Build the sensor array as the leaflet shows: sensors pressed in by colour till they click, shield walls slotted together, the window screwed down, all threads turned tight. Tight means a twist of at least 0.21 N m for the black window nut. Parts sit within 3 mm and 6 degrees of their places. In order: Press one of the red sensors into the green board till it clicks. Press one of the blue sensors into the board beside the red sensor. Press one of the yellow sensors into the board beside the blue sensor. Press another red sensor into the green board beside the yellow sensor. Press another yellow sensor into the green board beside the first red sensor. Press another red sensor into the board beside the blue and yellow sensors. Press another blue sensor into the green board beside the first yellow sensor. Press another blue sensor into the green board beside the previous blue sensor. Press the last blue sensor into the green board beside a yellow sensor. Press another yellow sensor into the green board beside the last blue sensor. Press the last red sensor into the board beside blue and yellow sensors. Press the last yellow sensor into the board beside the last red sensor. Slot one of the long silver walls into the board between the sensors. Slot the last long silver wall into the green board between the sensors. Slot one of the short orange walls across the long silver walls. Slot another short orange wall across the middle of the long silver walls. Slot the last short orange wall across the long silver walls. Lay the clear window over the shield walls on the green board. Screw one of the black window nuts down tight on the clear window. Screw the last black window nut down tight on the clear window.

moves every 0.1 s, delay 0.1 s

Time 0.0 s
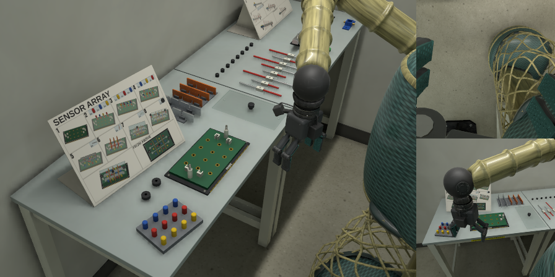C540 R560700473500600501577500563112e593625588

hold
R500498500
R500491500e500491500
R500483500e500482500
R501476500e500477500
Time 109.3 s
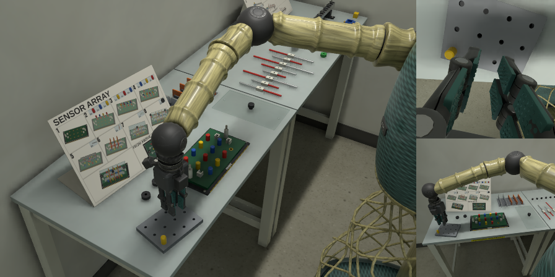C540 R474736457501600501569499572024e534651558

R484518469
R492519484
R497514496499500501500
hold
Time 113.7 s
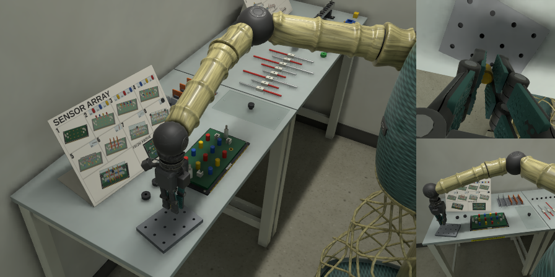C540 R478735465499600499554501584011e535650565

R525501548501488499500
R524501548500488499500
R524501548500489499500
R524500548501489499500e518500548
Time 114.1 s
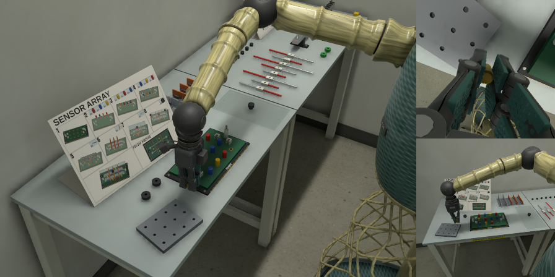C540 R489735486499600499539501592011e541647588

R525500548501488499500e521500549
R524501548500488499500
R524501548500488499500
R525501548501489499500
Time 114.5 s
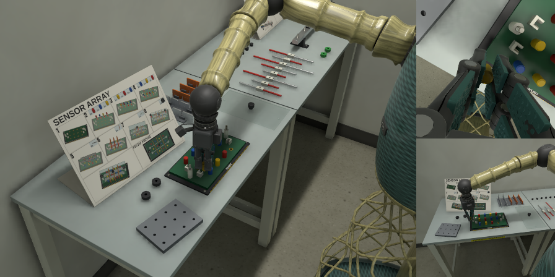C540 R499735507499600499522501598011e550646609

R525501548501489499500
R524501548500488499500
R524501548500488500500e534502543
R525502548501488500500e536504542
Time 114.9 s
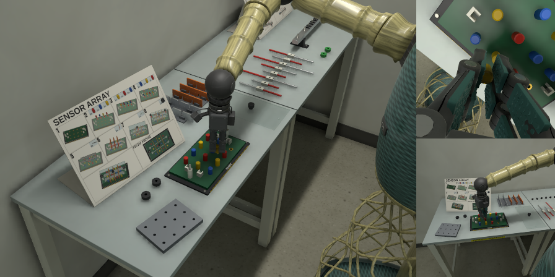C540 R511735530499600499502501600011e567645633

R524504547501489499500
R521512541501489499500
R517521533501490499500
R510523520501492500500
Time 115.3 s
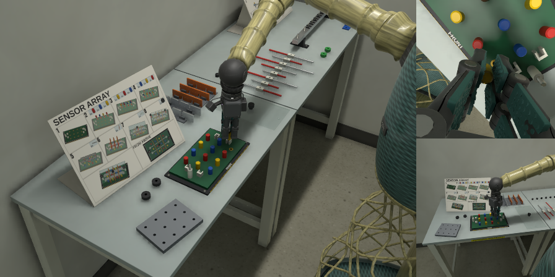C540 R520738546500600500487500599011e579647644

R504519508500495500500
R501510501
hold
hold
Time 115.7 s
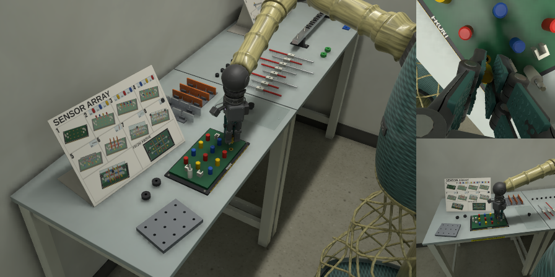C540 R522745550500600500481500598011e582650648

hold
R500500500
R500503500
R499509500
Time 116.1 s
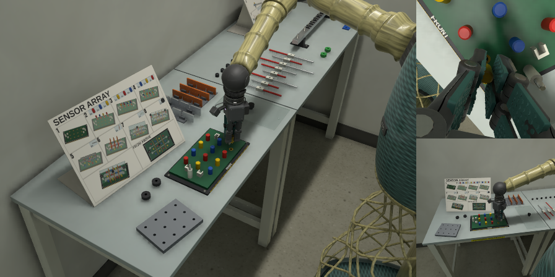C540 R522745550500600500481500598011e582650648

R499514499
R499516499500499500500e498511500
R499513499500497500500
R500509499500495500500
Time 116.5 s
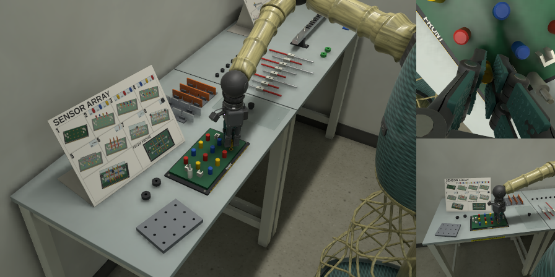C540 R521751550500600500480500598011e581653647

R501506499500494501500
R501507499500494500500
R500508500500495500500
R499507500
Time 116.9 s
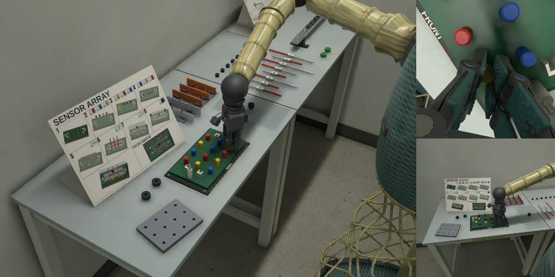C540 R522754550500600500471500596011e580655647

R500508500
R499508500
R499506500
R499504500
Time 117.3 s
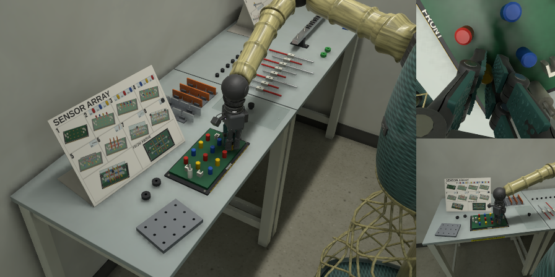C540 R522754550500600500471500596011e580655647

R499501500
R499498500
R499497500
hold
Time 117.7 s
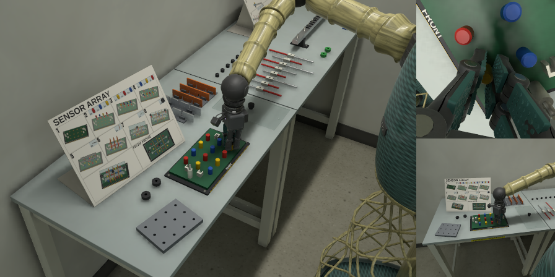C540 R522754550500600500471500596011e580654647

hold
R499497499500500500513
hold
hold
R500499500
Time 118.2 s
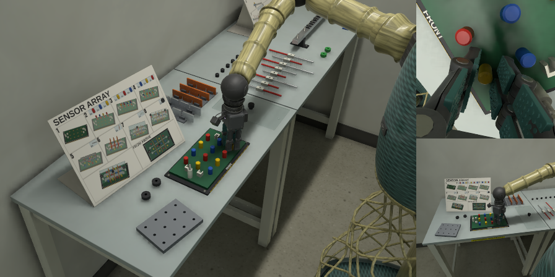C540 R521753550500600500471500596024e580654647

R500495500
R500488500
R499477500500501500500
R498466501500503500500e506485503
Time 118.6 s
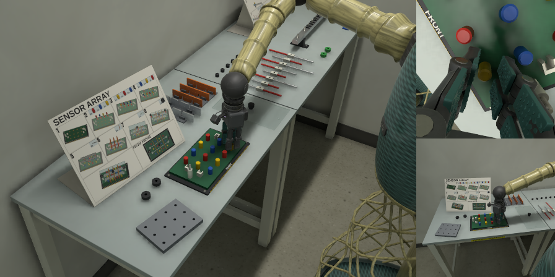C540 R521750550500600500471500596024e581651647

R492464508500506500500e508486504
R481470520500510500500e510489506
R471480529500513500497e509494506
R465490535500515500500e506498504
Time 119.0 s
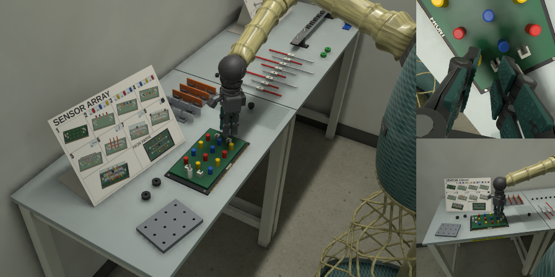C540 R516736556500600500482500598024e586646650

R463496537500515499500e504500503
R463498537500515500500e501502501
R463498537501515500500e499503500
R463498538501514500500
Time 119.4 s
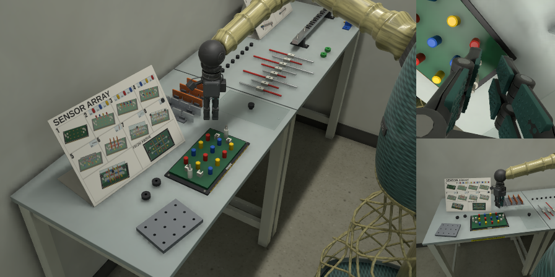C540 R502734570500600499502501600021e587647651

R463498537501514501500
R463498537501515501500
R463499537501515501500
R463500537500515501500
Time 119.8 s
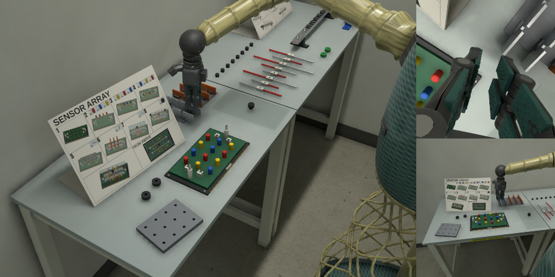C540 R484733589501600500527500596021e584648649

R465506534500514501500
R470515530501513501500
R479521521501511501500
R489520510501508501500
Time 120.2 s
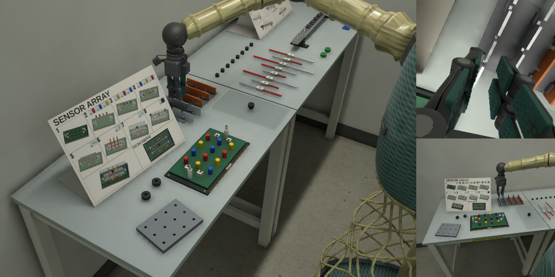C540 R471736602501600499544501590021e580650646

R497514502501505501500
R500506499
hold
hold
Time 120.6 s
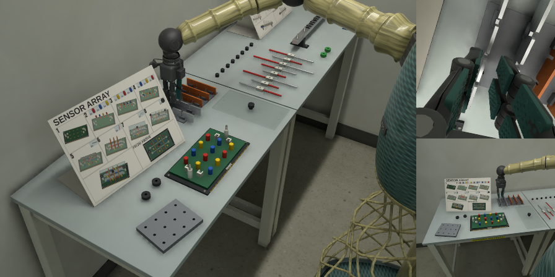C540 R468742605500600500551500586021e578653644

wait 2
R500499499
R500499498
R500499498
hold
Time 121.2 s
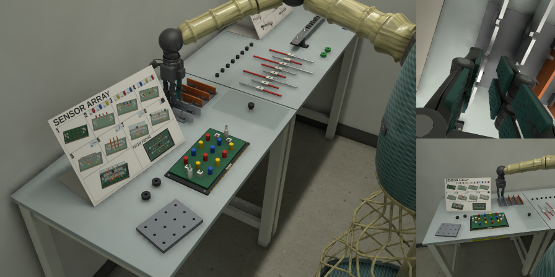C540 R468742604500600500551500586021e578653644

hold
R497505501500501500500
R495511502500502500500
R496518501500502499500
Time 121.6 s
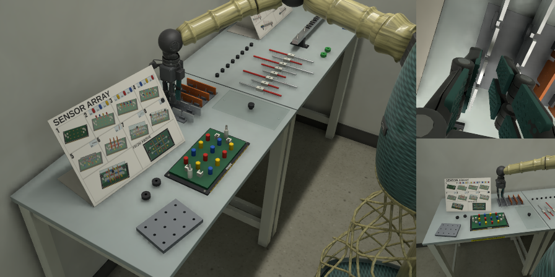C540 R467744605500600500553500585021e577654644

R498521500
R500519500
R501515500e501511501
R501509500e501508501
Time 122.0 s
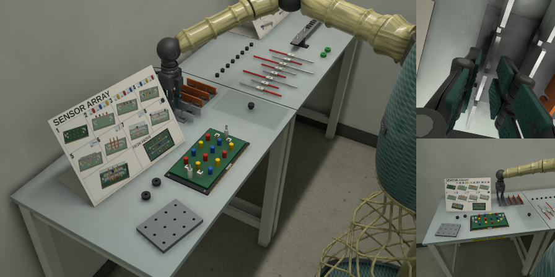C540 R466752605501600500553500585021e575657642

hold
hold
R500499498500500501479
R500499499
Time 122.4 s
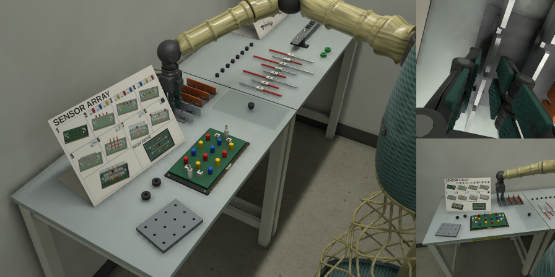C540 R466753605500600500553500585015e575659643

hold
hold
hold
hold
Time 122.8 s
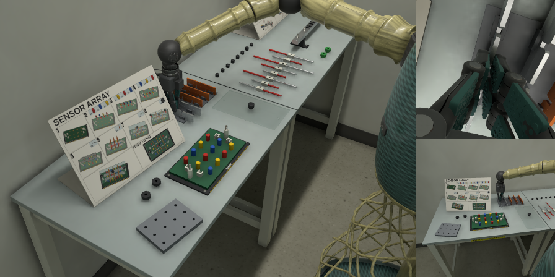C540 R466753605500600500553500585005e575659643

R500491499
R500481499500501500500
R501470499500503500500
R502464498500507499500
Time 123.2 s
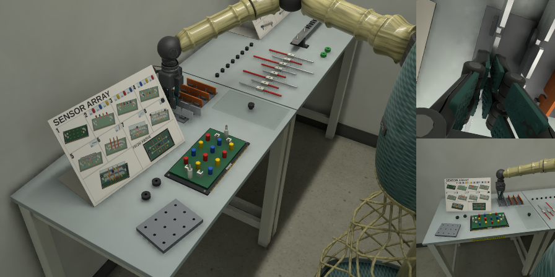C540 R466746605500600500555500583005e576656644

R505464496500512499500
R510470492500516500500
R517479487500518500500
R522487483500519499500
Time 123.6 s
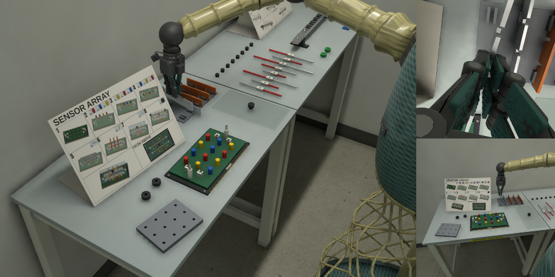C540 R469734603499600500570501572005e579650645

R523494479500519499500
R521498475500518499500
R519500473500518499500
R517500471499519500500
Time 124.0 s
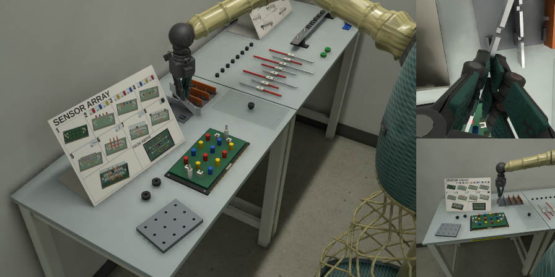C540 R479732593500600501587500549005e583646648

R515499470499519500500e499498499
R513499470499518500500e495499496
R511500469500518499500e494496494
R511500469500518499500e493495493
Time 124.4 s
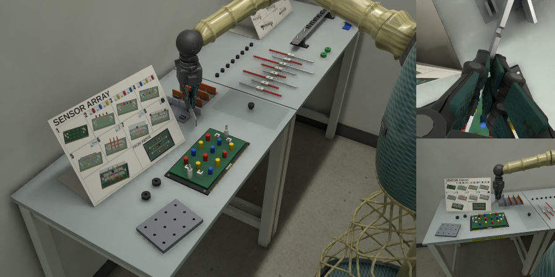C540 R485732581500600500597500523005e582644647

R511498468500519500500e492495492
R511498469499519500500
R511499469499518500500
R510500469500518500500
